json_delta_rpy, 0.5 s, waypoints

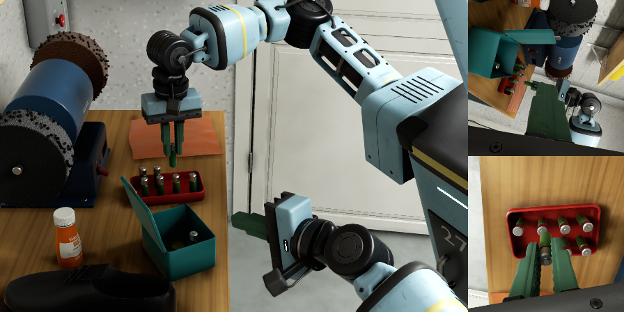R 430 -542 124, 1 0 -100, 99 -12 1, 13. L 475 -164 200, 33 -92 -21, 7 -20 98, 0. Camera 854 516 758, -41 -76 -50, -89 46 2

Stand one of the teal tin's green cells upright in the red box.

{"right": {"position": {"x": -14.0, "y": -37.0, "z": -13.8}, "rotation": {"roll": -0.1, "pitch": 0.0, "yaw": -2.1}, "grip": 0.00}, "left": {"position": {"x": 0.2, "y": 0.4, "z": -0.1}}}
